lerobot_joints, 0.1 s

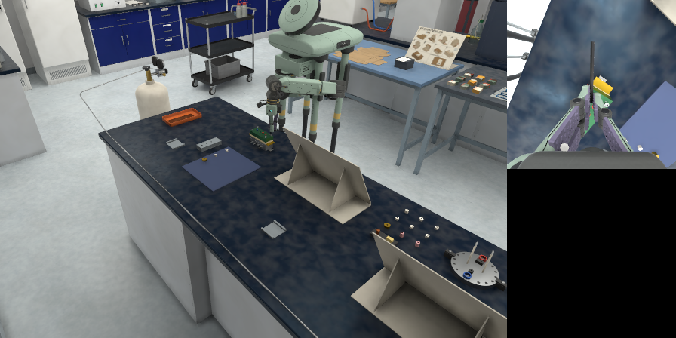R joints -99 103 70 123 68 99 30, 530 214 118, 0 0 -100, 85 53 0, 4. Torso joints 610. Base. Camera 1719 1460 1027, -54 -63 -56, -76 65 0
{"j1.pos": -99.4, "j2.pos": 103.2, "j3.pos": 69.5, "j4.pos": 122.8, "j5.pos": 67.7, "j6.pos": 99.3, "j7.pos": 30.1, "grip.pos": 3, "t1.pos": 609.7, "forward.pos": 0.0, "left.pos": 0.0, "turn_left.pos": 0.0}

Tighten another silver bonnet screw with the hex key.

{"j1.pos": -99.0, "j2.pos": 103.4, "j3.pos": 69.8, "j4.pos": 122.1, "j5.pos": 67.3, "j6.pos": 99.4, "j7.pos": 51.4, "grip.pos": 0, "t1.pos": 609.3, "forward.pos": 0.0, "left.pos": -0.1, "turn_left.pos": 0.0}
